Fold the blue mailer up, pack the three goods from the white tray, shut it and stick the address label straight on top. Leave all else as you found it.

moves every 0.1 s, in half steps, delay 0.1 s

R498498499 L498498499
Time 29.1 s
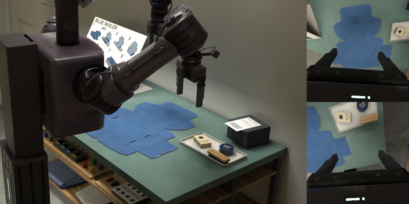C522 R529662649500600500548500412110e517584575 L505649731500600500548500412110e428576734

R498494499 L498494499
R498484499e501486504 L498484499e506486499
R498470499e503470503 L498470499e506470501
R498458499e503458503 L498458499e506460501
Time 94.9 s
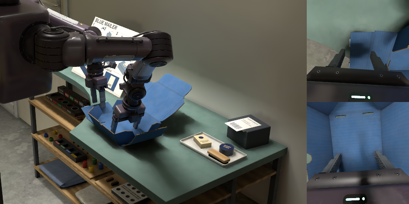C522 R473717699480592532584500554089e500608617 L444712748509600495553491415067e372609753

L501518496
L503534493
L507526486
L512504483
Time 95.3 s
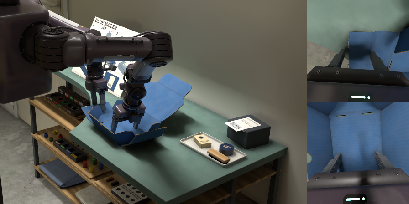C522 R473717699480592532584500554089e500608617 L445716747509600495553491416067e374612752

L510486483
L509474486
L512468481
L515468476e516482498
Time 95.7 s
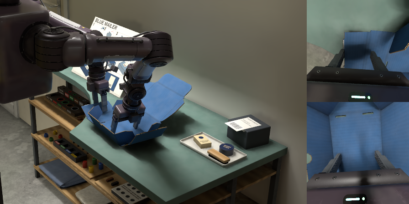C522 R473717699480592532584500554089e500608617 L447713744509600496553492416068e375610752

L521470468
L524476462
L527488457
L525496459500500500460
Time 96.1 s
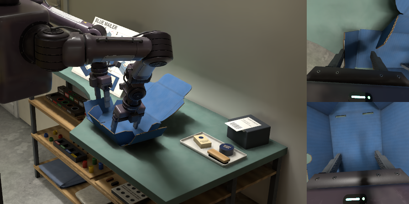C522 R473717699480592532584500554089e500608617 L451707737509600496553492416068e379608751

L510500479501500498460
L490502502505500497460
L479504515507500496460
L478504513507500496460
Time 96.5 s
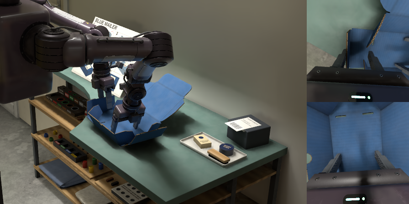C522 R473717699480592532584500554089e500608617 L451707735511599500553494415033e378608751

L478502513507500496466
L480502513505500497500
L489502505503500497500
L495498497
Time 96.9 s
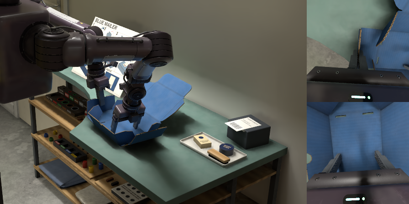C522 R473717699480592532584500554089e500608617 L448707738513599504553497416002e374608752

L499480494
L503460487e500476502
L511446475502500501500
L520440463507502504500
